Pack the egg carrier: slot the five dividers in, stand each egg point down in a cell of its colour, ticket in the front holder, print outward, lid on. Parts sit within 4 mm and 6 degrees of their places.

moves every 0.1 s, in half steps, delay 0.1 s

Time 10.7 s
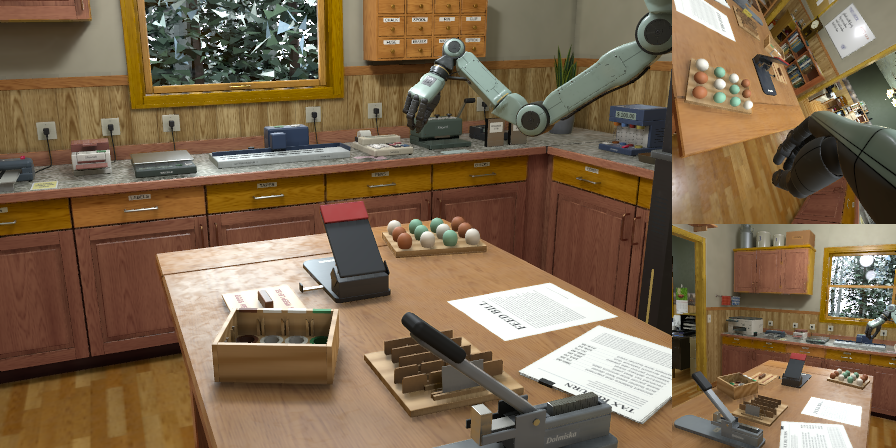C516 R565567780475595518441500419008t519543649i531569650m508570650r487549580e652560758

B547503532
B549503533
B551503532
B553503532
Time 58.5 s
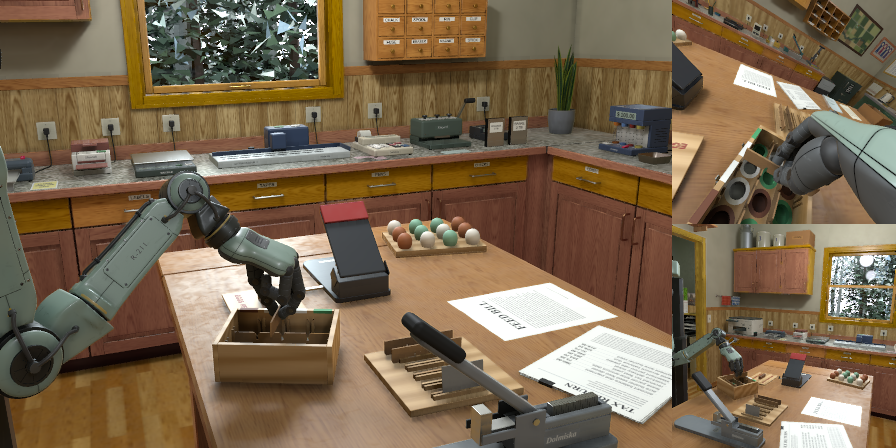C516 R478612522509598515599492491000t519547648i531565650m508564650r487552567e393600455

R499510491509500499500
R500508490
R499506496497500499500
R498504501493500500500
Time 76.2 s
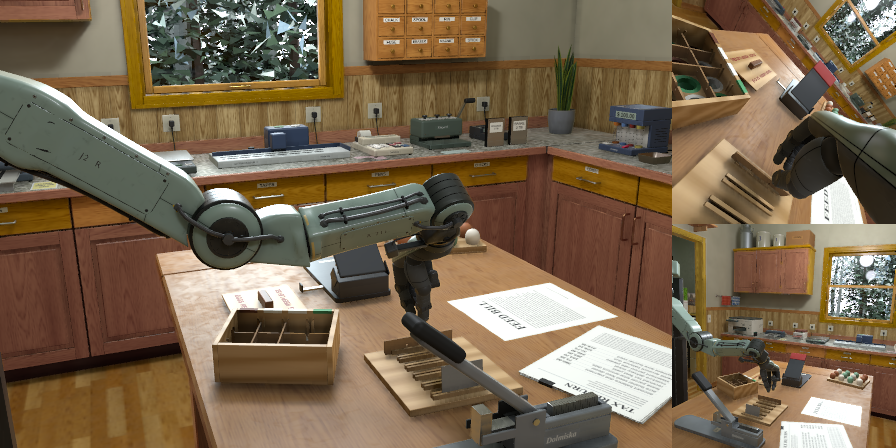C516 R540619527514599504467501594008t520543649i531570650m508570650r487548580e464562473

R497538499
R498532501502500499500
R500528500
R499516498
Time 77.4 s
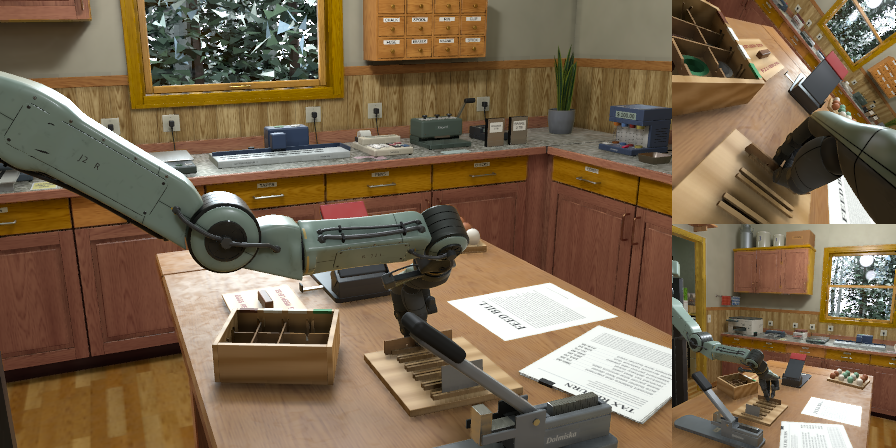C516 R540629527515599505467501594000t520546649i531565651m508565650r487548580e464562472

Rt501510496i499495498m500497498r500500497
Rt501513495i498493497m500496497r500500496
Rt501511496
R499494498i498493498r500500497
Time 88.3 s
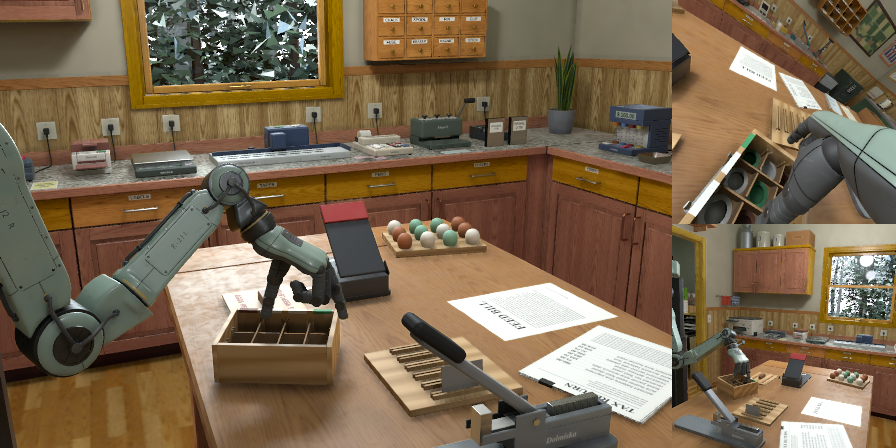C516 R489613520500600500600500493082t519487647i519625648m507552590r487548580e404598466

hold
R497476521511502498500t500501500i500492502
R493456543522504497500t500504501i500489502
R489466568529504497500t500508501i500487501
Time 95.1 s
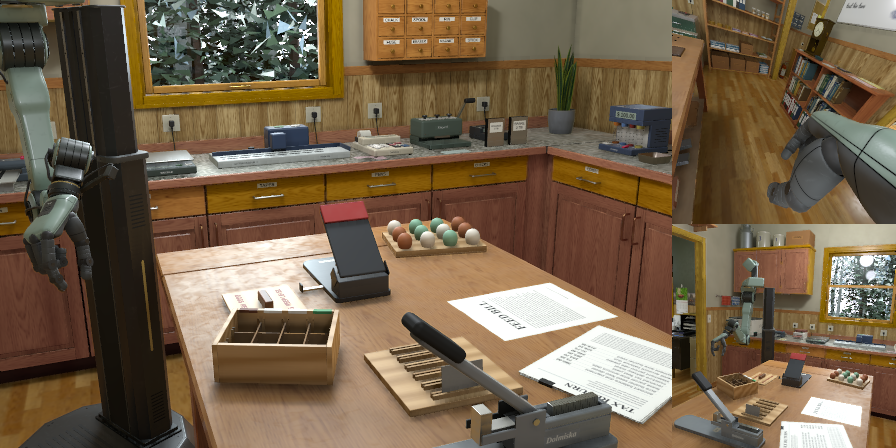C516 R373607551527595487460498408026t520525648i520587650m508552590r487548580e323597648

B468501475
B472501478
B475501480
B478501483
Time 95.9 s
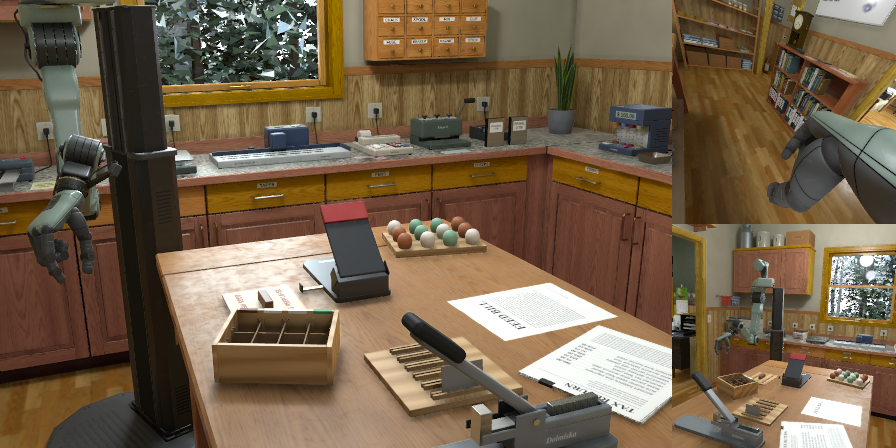C516 R370607561525595483449498414026t520525648i520587650m508552590r487548580e334597665

B495500494
B498500497
B496500501
B489500508
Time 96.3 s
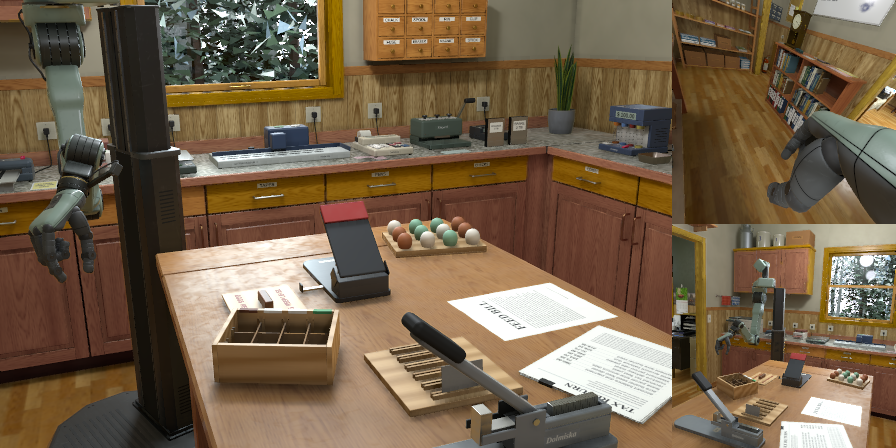C516 R370607561525595483448499414026t520525648i520587650m508552590r487548580e335597666

R501500502 B481500518
B474500528
R505498504 B466499537
R504500502 B460498545
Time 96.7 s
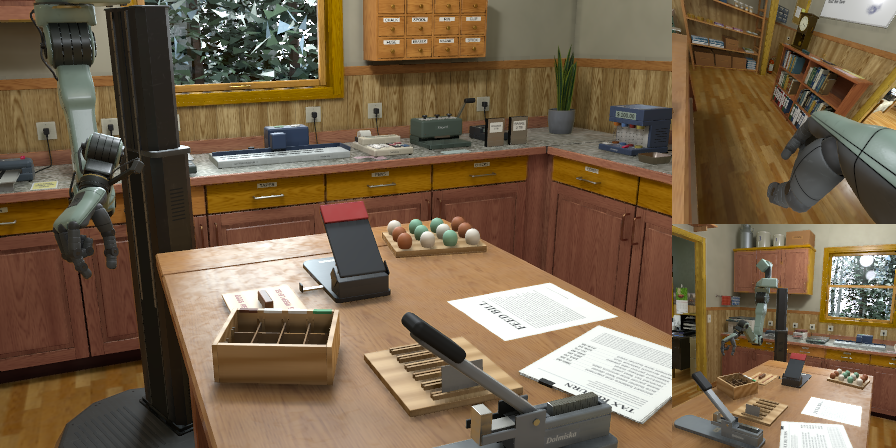C516 R383607569526595484452499412026t520525648i520587650m508552590r487548580e342597671

B454498550
R502498503 B449497552
B445496557
R502498503 B442496560
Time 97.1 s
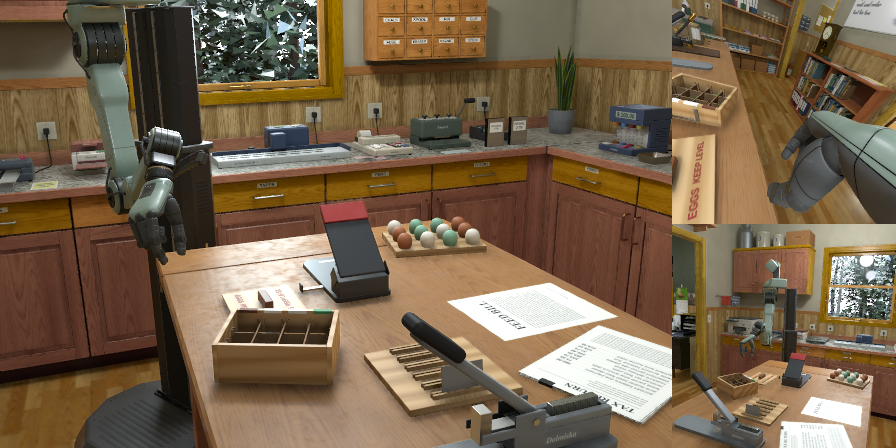C516 R418607591528595488465499406026t520525648i520587650m508552590r487548580e361597685

B439496560
B437495560
B437495561
B438495558
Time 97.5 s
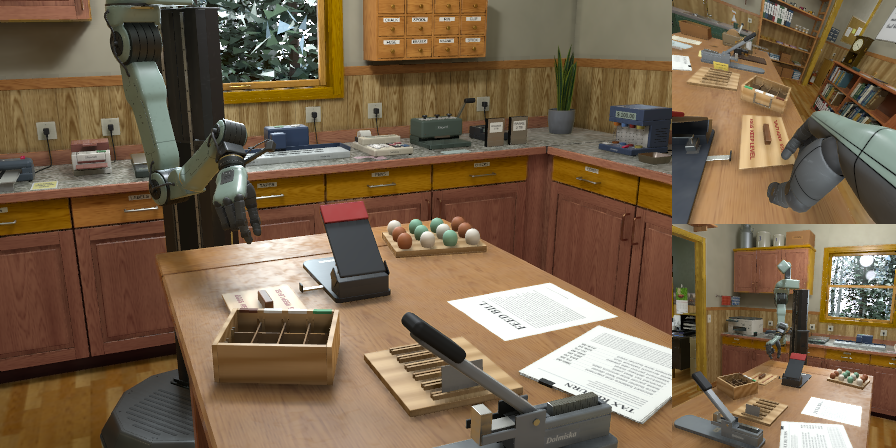C516 R457607627530595494483499401026t520525648i520587650m508552590r487548580e383597708

B440496555
B442496552
B445496549
B450497545
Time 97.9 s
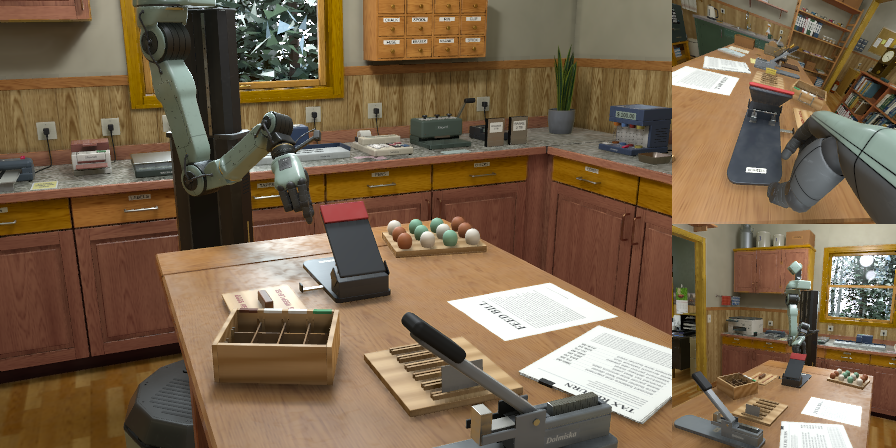C516 R487607667530595499501498400026t520525648i520587650m508552590r487548580e400597734

B455497539
R498500497 B462498535
B469498528
R497500495 B476498521
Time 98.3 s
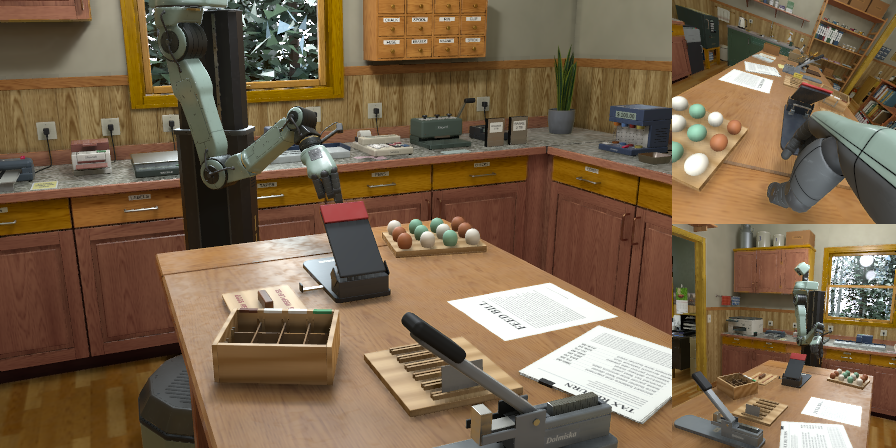C516 R503607699530595502513498401026t520525648i520587650m508552590r487548580e410597756

B482499514
R498500497 B490499507
hold
hold
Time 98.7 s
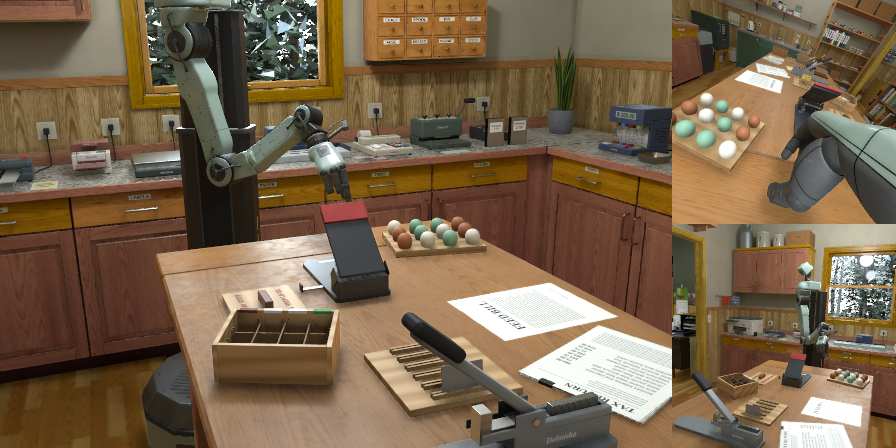C516 R507607710530595503517498401026t520525648i520587650m508552590r487548580e412597765

hold
hold
hold
hold
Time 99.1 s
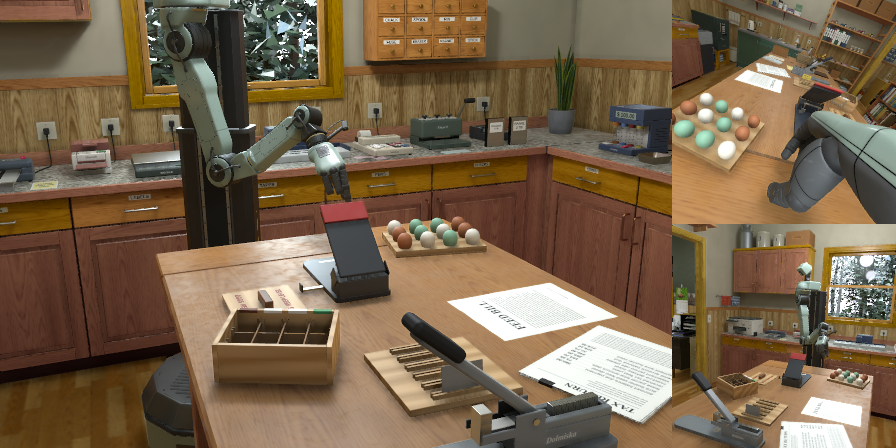C516 R507607709530595504517499401026t520525648i520587650m508552590r487548580e412597765

hold
hold
B502500502
B508500508
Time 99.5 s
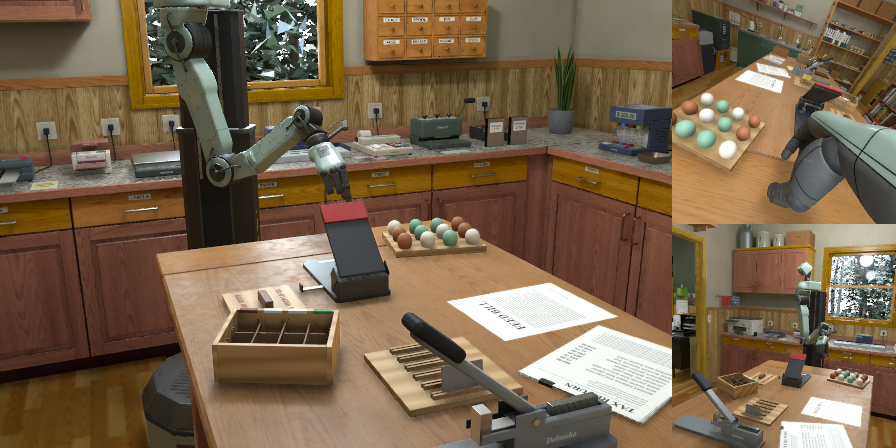C516 R508607709530595504517499401026t520525648i520587650m508552590r487548580e412597765

B518500519
B528501532
R501502494 B537502545
B545503552
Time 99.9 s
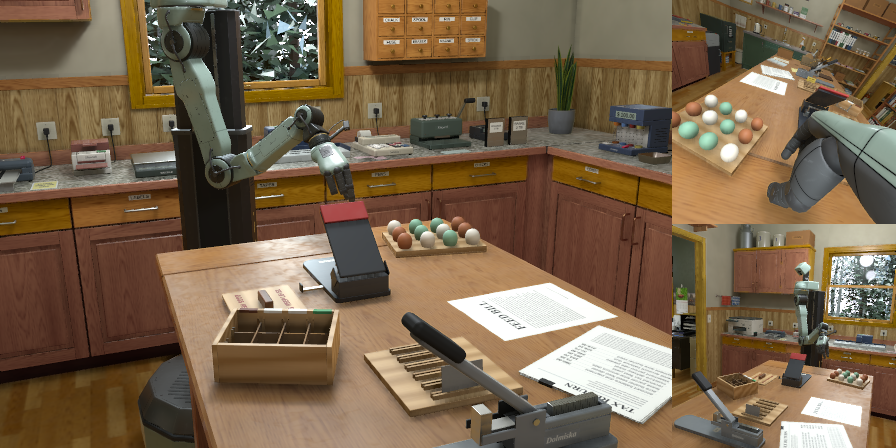C516 R511607707530595505522498403026t520525648i520587650m508552590r487548580e412597759

B552503556
B556504560
B558504563
R500500500 B559505563
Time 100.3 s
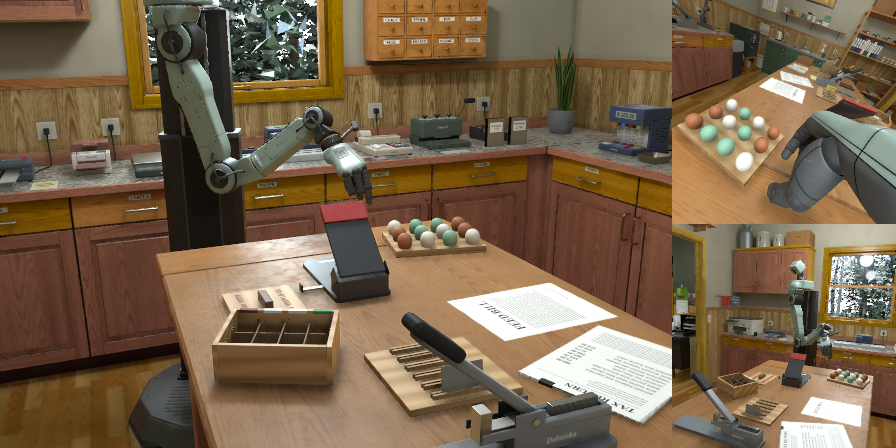C516 R522607705529595510538498408026t520525648i520587650m508552590r487548580e416597741

B559505561
B556504556
B551504549
B545504545
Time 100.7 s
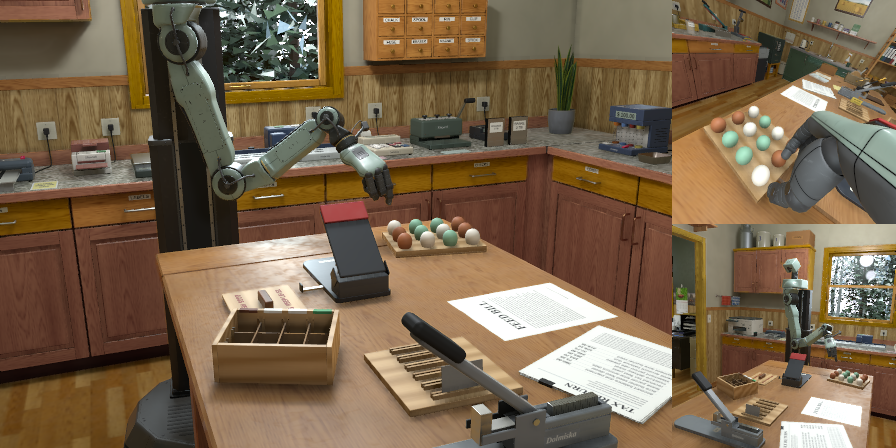C516 R535607705526595516556499417026t520525648i520587650m508552590r487548580e426597717

B538503536
B529502525
R498500501 B520502516
R497500499 B510502508
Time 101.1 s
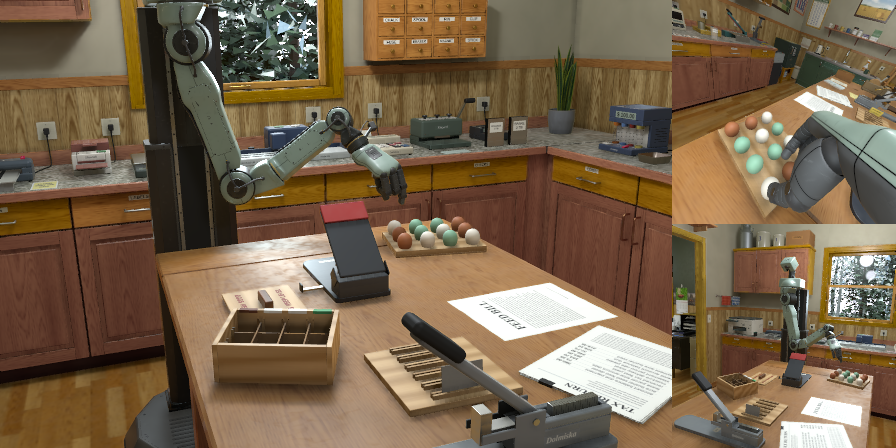C516 R542607706524595518563499422026t520525648i520587650m508552590r487548580e431597709

hold
hold
R499498503
hold
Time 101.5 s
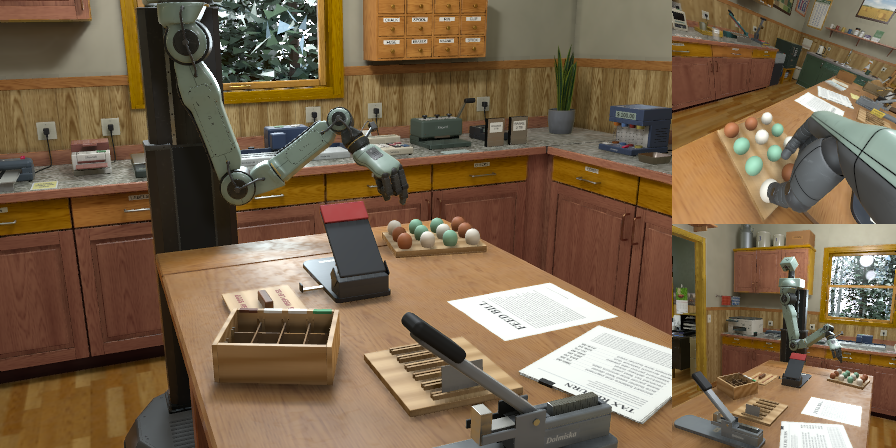C516 R542607705525595518563498422026t520525648i520587650m508552590r487548580e431597707

hold
hold
hold
R498524501 B500500500
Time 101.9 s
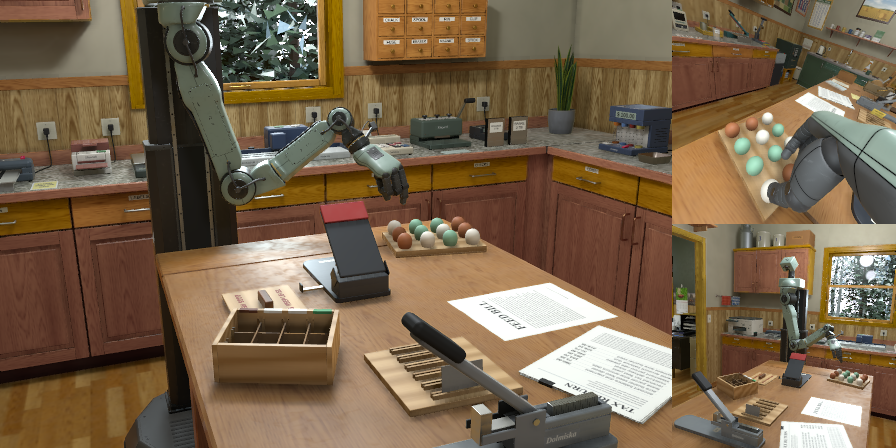C516 R542607705524595518563499423026t520525648i520587650m508552590r487548580e432597707

R498550501500502500500
R498552501
R498540501501502497500
R498522501
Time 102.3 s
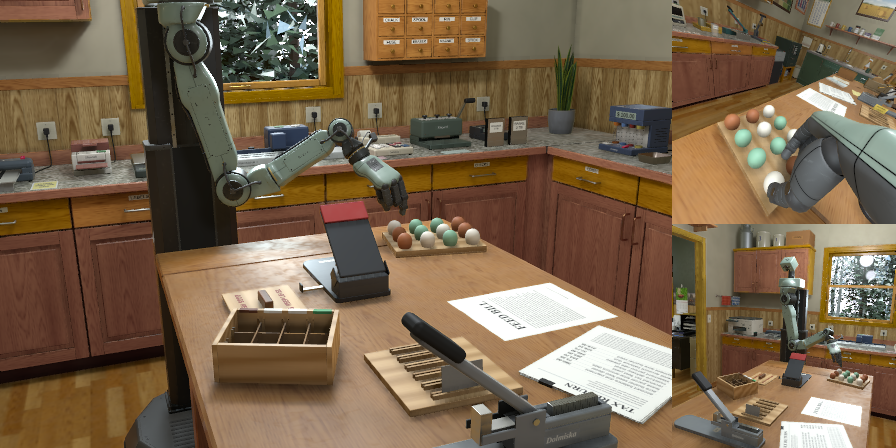C516 R542616705525595518562499422026t520525648i520587650m508552590r487548580e428598707

hold
hold
R502518499
R501536497499500503500
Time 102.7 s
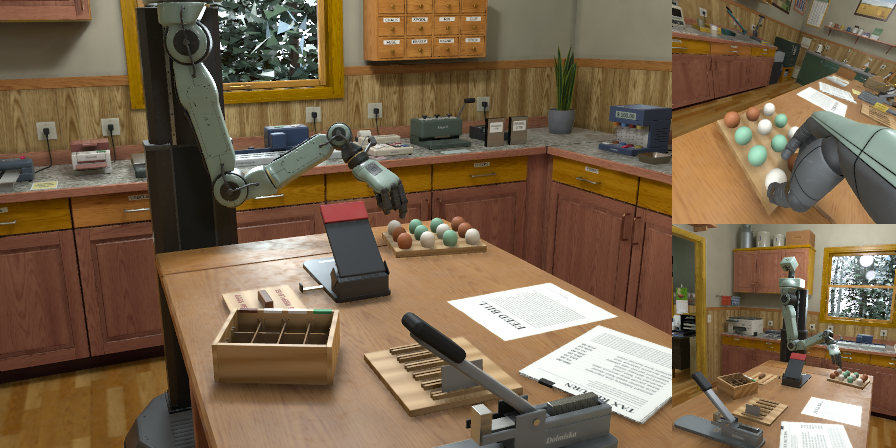C516 R542618705526595518562498422026t520525648i520587650m508552590r487548580e426598706

R499540498
R500532500
R500518500
hold
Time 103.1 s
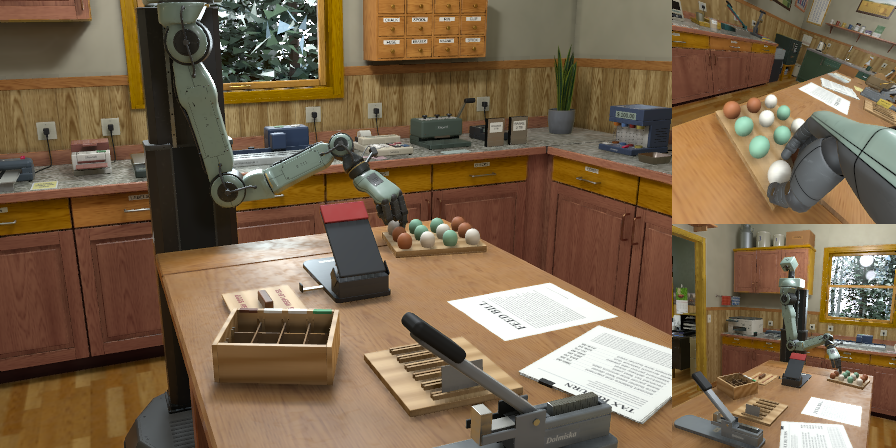C516 R542626705524595518562499422026t520525648i520587650m508552590r487548580e424599706

hold
Rt500502500i500498500
Rt500505500i500495500
Ri500495500
Rt500504500i500494500
Rt500503500i501494500
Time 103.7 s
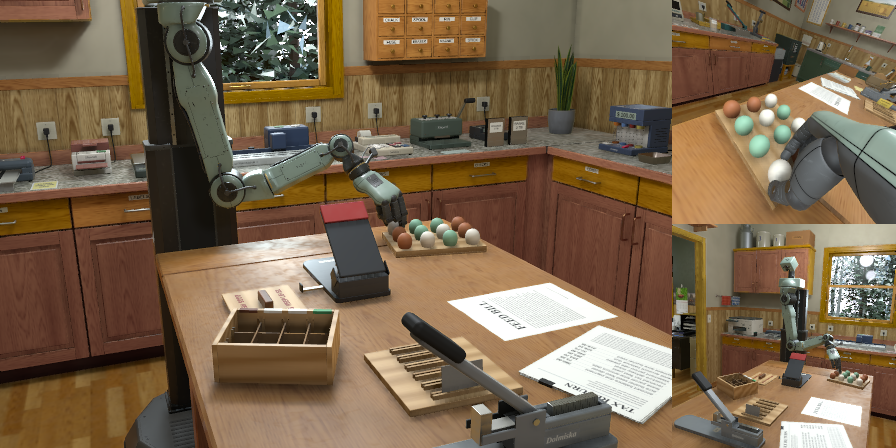C516 R542626705524595518562499422020t520528648i520584650m508552589r487548580e424599706

Rt500501500i500496499
Rt500508499i501491498m500500497r500500497
Rt501514497i502486496m500500496r500500496
R498502501t501517496i502484496
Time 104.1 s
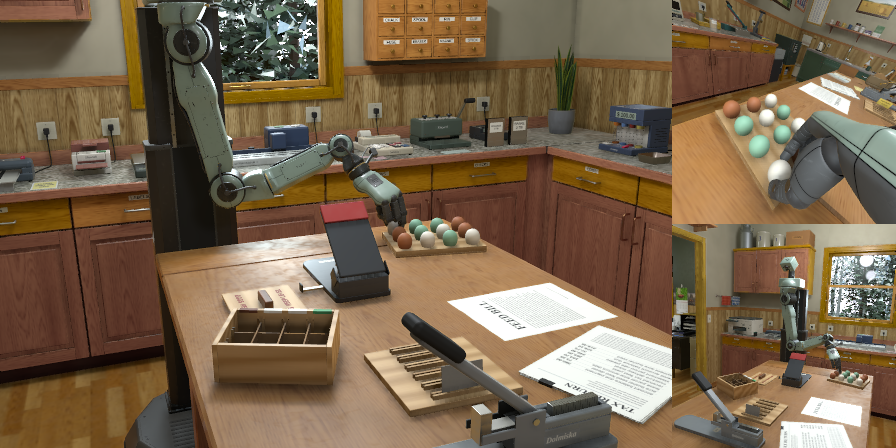C516 R542626705525595518562499422019t520529649i520581650m508552589r487548579e424599706

Rt502518495i503482495m500500496r500500496
Rm500500496
Rt502519496i503480495m500500496r500500497
R500500500m500500496r500501497
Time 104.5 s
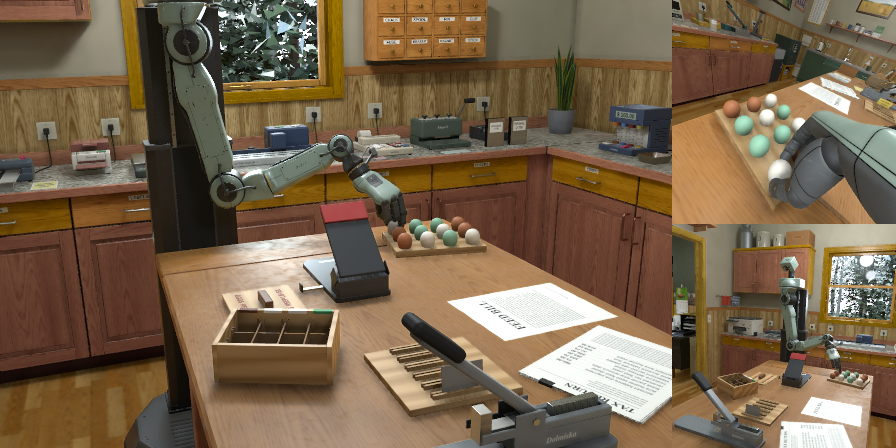C516 R542626705525595518562499422017t520531648i521581650m508553583r487549574e424599706

R500496500m500500496r500501497
R500470500t502518495r500501497
R500442500t502519495m500500497r500501497
R500426500
